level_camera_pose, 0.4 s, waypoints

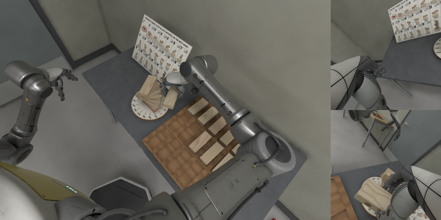R 36 640 468, 0 100 0, -94 0 35, 45, tips 13 19 134, 26 81 136, 7 81 136, -11 46 61. L -458 638 505, 0 100 -1, -11 -1 -99, 104, tips 9 10 133, 25 -112 135, 6 -113 135, -11 -113 131. Base. Camera 1587, 0 86 52, 100 -1 0
R509660367500600500406500535045t500500500i500500500m500500500r500500500 L385659376500600499489499401104t500500500i500500500m500500500r500500500 B500500500

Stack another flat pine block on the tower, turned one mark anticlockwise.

R489656383500600500401500512030t501515497i499493499m500492498r500501500 L385660376500600499489499401104
